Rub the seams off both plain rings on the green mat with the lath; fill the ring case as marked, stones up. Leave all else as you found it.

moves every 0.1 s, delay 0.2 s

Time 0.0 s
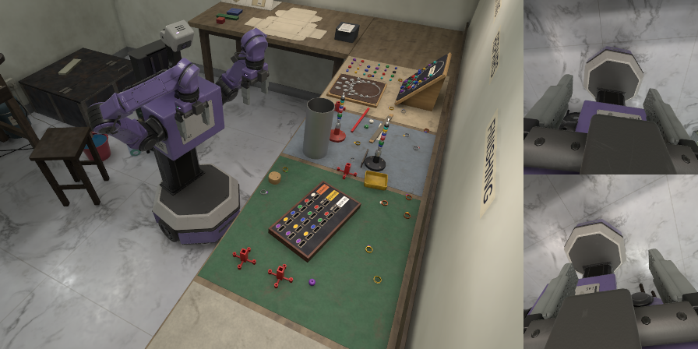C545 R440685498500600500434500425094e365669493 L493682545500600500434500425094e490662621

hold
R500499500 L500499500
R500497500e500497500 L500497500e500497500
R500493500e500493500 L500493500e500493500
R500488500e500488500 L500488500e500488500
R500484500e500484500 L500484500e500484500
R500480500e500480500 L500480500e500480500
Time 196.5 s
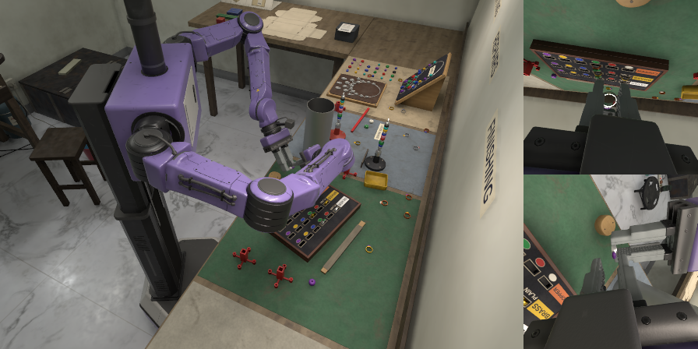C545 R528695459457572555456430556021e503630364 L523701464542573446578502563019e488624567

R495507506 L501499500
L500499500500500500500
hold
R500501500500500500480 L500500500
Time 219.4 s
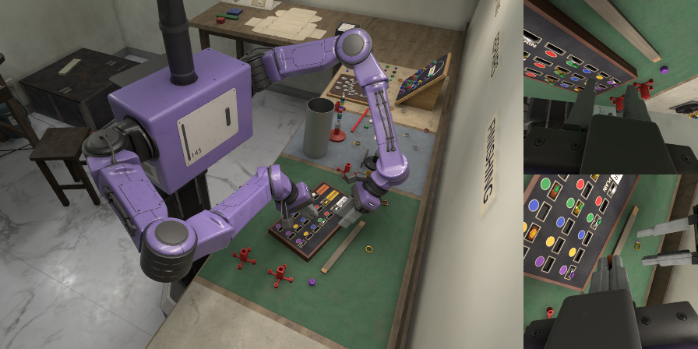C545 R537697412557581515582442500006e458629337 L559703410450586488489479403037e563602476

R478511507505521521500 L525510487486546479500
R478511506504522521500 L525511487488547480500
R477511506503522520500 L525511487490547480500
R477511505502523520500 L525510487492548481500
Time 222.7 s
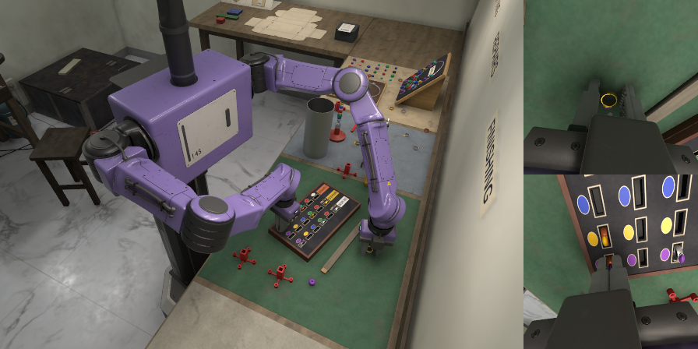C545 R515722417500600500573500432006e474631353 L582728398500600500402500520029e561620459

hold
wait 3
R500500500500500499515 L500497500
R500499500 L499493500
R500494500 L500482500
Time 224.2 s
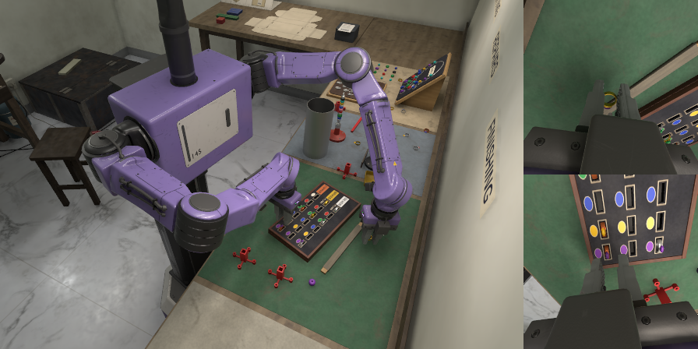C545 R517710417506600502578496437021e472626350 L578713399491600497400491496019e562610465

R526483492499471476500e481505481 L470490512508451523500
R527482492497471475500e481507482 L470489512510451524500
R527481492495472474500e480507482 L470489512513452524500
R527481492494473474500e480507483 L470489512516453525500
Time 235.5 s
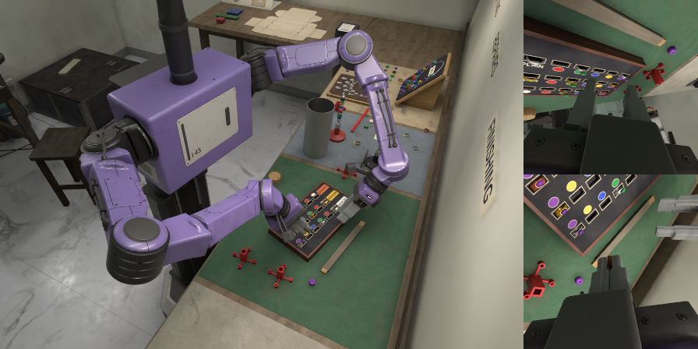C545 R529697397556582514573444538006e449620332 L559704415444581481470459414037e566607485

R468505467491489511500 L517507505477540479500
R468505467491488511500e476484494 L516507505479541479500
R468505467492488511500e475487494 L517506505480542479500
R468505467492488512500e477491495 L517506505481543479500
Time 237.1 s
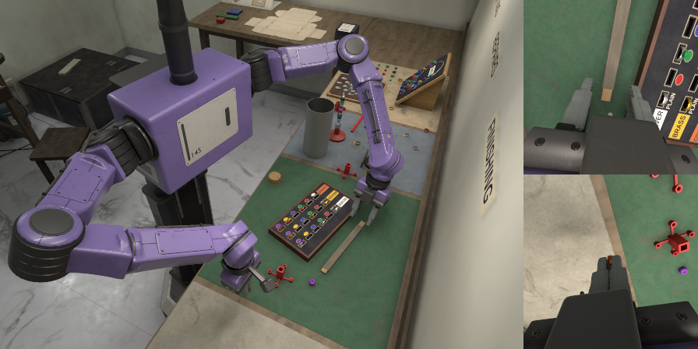C545 R488703354504600502552497585006e419607326 L578715420483596480424500565045e567616499

L500505500
hold
hold
hold
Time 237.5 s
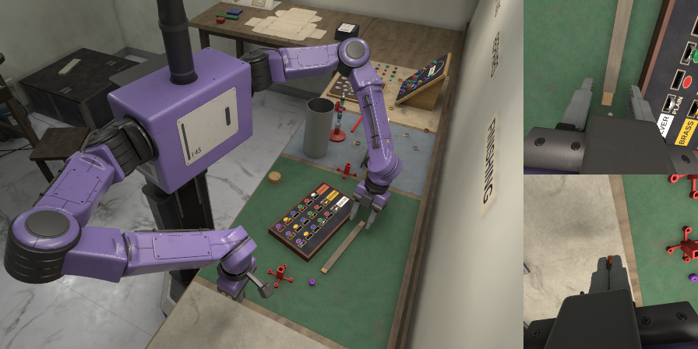C545 R486704351500600500550500587006e417607325 L578719420483596480424500565045e567618497

L499501500
L499503500
L499508500
L499513500
L499518500e501509495
L499520501e501512496
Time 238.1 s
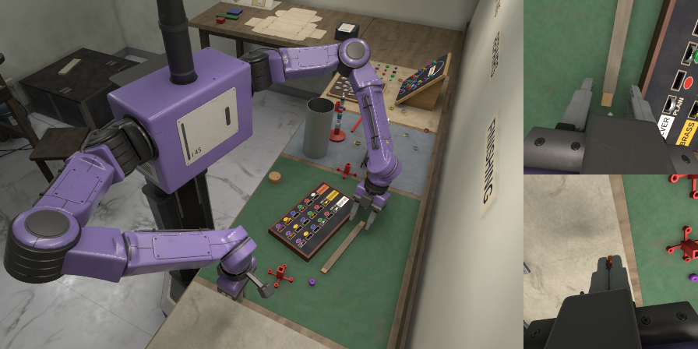C545 R486704351500600500550500587006e417607325 L578720420483596480424500565045e567618496

L500516500500499499500
L500512500
hold
hold
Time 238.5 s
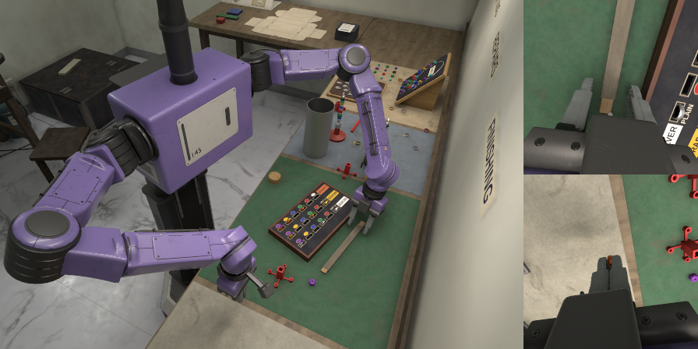C545 R486704351500600500550500587006e417607325 L577726420483597480424500565045e568621495

hold
hold
L500500500500500500460
L500500500500500500460
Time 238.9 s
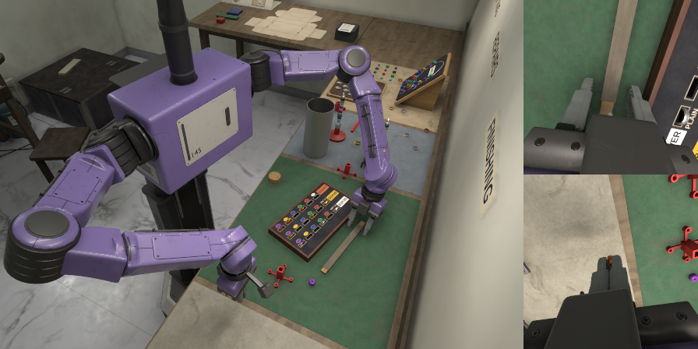C545 R486704351500600500550500587006e417607325 L577727420484597480423500564045e568622494

L500500500500500500473
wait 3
R499500500 L500497500
R497500499 L500493500
R493500496 L500482500
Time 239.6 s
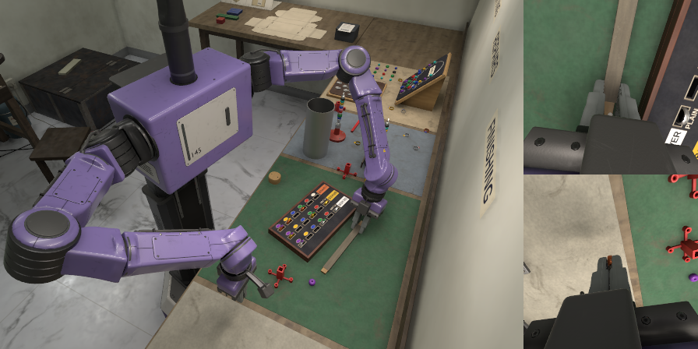C545 R486704351500600500550500587006e417607325 L577727420484597480423500564018e568622494

R487500494 L500471500
R482500491 L500457500
R477500489 L499447500e495477519
R475500487 L499438500e493475522
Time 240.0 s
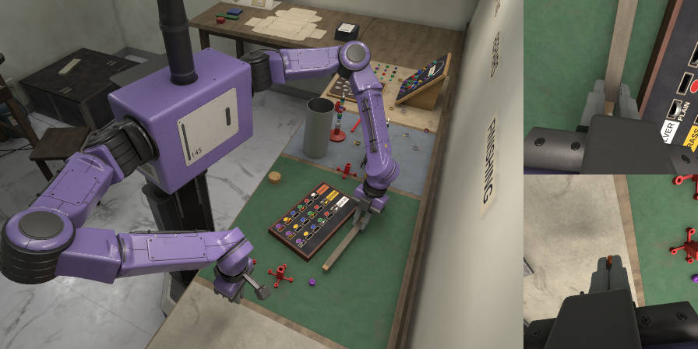C545 R483704350500600500550500587006e415608325 L578721420484597480423501564018e568619496

R474500486 L499431500e492476522
R474500486 L499425500e490473521
R474500486 L500421500e490475518
R474500486499500500500 L500420500
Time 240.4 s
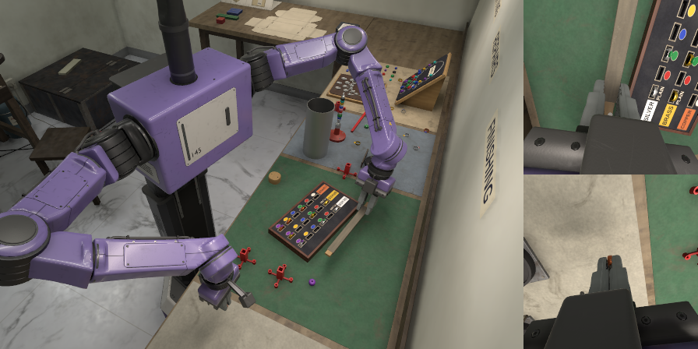C545 R475704346500600501550499587006e404610326 L577701420484597480423501564018e566611503

R475500487 L499421500501501501500
R477500489 L499428501
R481500490 L500439500
R487501493 L500457500
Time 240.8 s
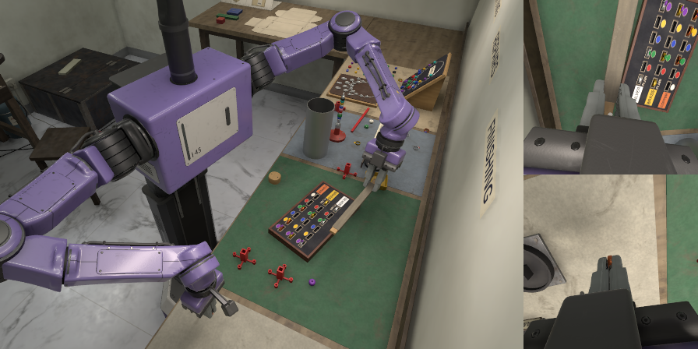C545 R466704341501600500550500587006e392614328 L577675420484597480423501564018e562603509

R492501496 L500474500
L500487500
L501495500
hold
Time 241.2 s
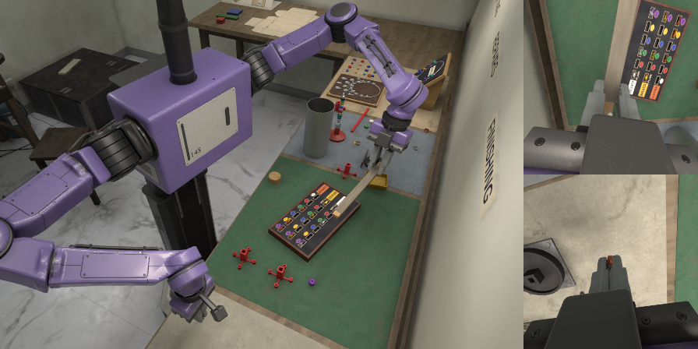C545 R462704339500600500550500587006e384618330 L577661420483597481424500565018e559597510

hold
hold
B499500498
B498500492
B496500484
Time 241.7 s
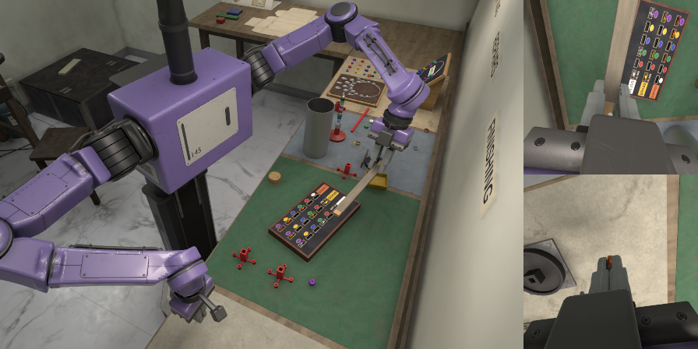C545 R462704339500600500550500587006e384618331 L577660420483597481424500565018e559596510

B493500475
R498499500 L498499499 B490500466
R498499500 B488500458
B487501450
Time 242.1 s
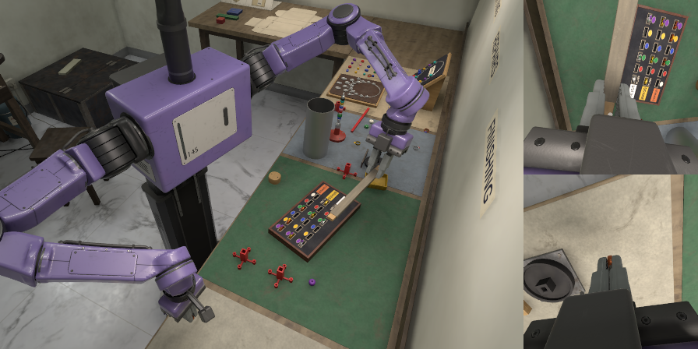C545 R454704339500600500554500584006e378618334 L574660415482597482427500569018e560596506

R499500500 B485501444
L500500499 B483501438
B481501433
B479501427
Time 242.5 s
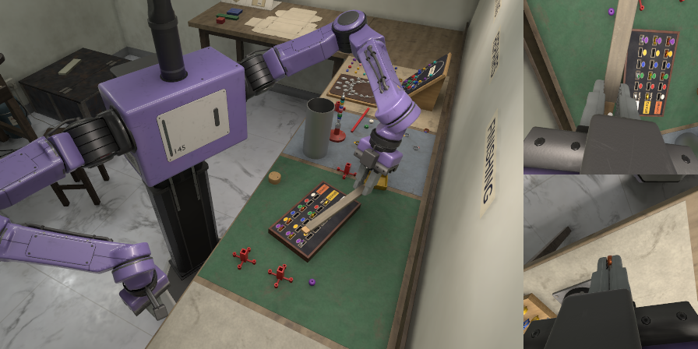C545 R432704343500600500566500575006e357619349 L562660399480597485439500579018e562596492

B478502423
R499499501 B477502419
B477502417
L500500500 B477502417
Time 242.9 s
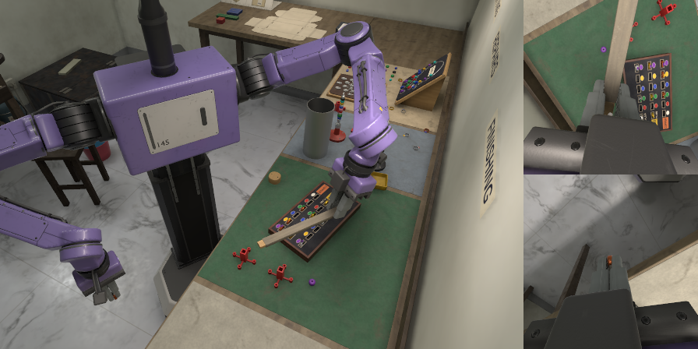C545 R402704355500600500581500559006e331619375 L540660381477597489457500590018e561596473

R500500501 B476502416
B476502416
B477502417
B477502419
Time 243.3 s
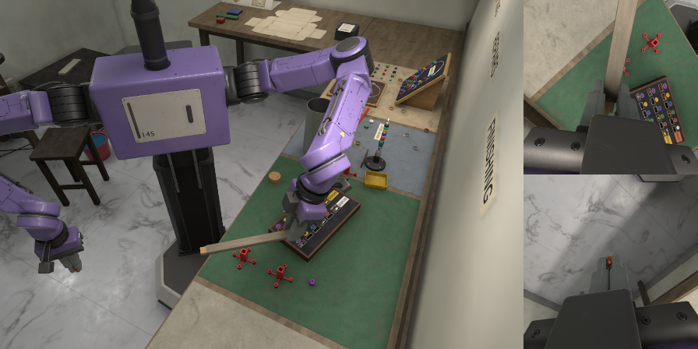C545 R371704375500600500593500537006e308619413 L512660366475597495481500598018e555596450

B478502423
B479502427
B481502432
B482502438
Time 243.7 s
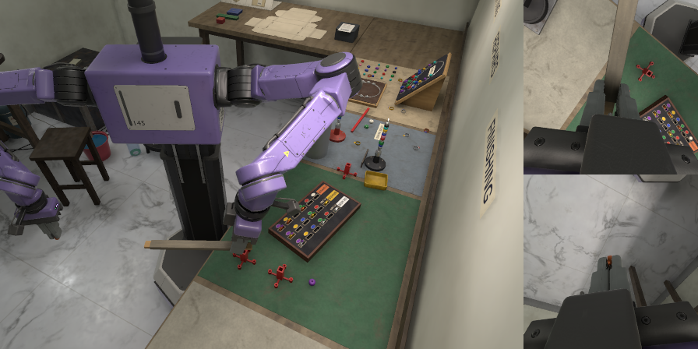C545 R348704402500600500599500514006e295619454 L482660359475597501505500600018e544596430

L501500500 B484502444
R501500499 B485501451
B487501458
B490501465
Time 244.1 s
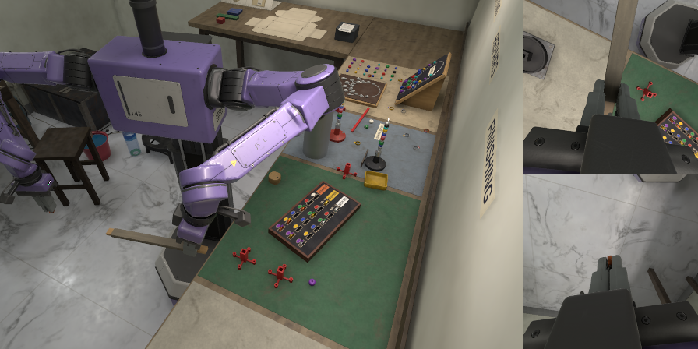C545 R334704426500600500600500495006e292619488 L459660359475597506523500597018e532596416

L501500500 B493501472
L501500499 B495501481
R500500498 B497501489
L502500500 B498501496
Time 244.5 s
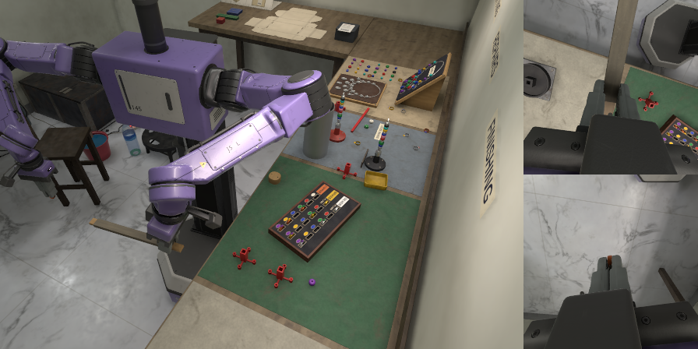C545 R329704439500600500599500485006e293619508 L446660360476597508533500595018e524596410

B496501499
L501500500 B491501500
B486501501
B480501502
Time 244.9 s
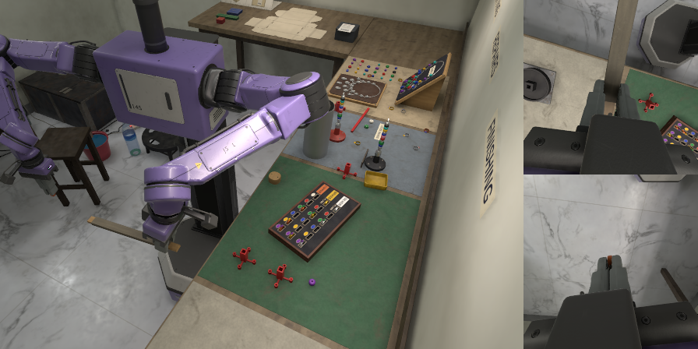C545 R329704441500600500599500484006e294619511 L445660361476597509534500594018e523596409

B475501503
B470500504
B465500505
B461500504
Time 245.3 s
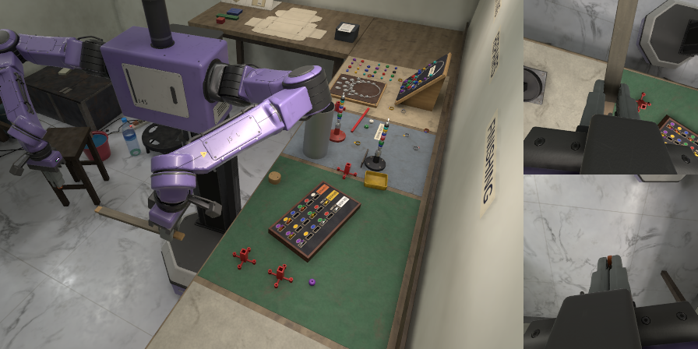C545 R331704451500600500599500483006e297619520 L447660370476597509535500594018e525596416

B456500504
B452500504
B448500504
B444500503
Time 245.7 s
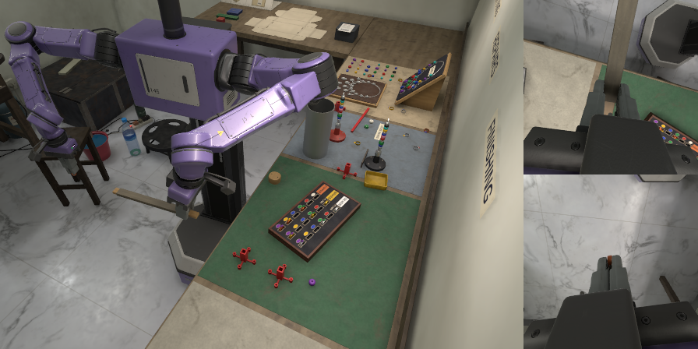C545 R338704467500600500599500483006e303619535 L454660386476597509535500594018e531596432

B441499503
B438499503
B435499502
B432499500
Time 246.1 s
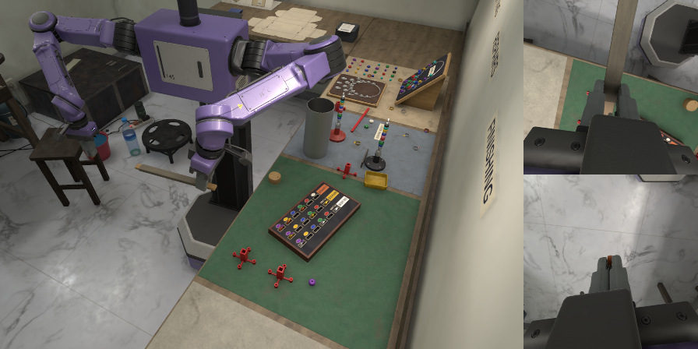C545 R347704490500600500599500483006e311619558 L463660410476597509534500594018e539596455

B430499500
B428500499
B427500498
B426500499
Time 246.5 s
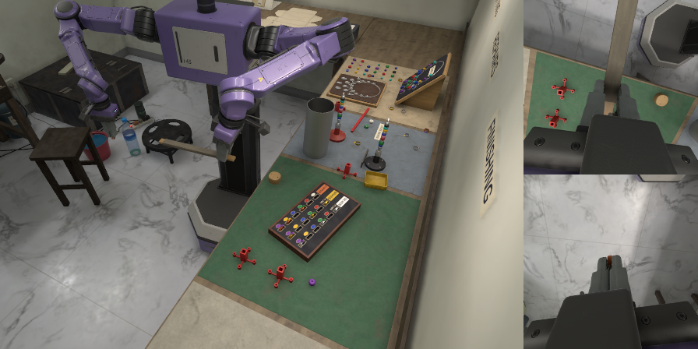C545 R357704518500600500599500484006e321619585 L474660438476597509534500594018e550596482

B426499500
B425499500
B425500498
B426500497
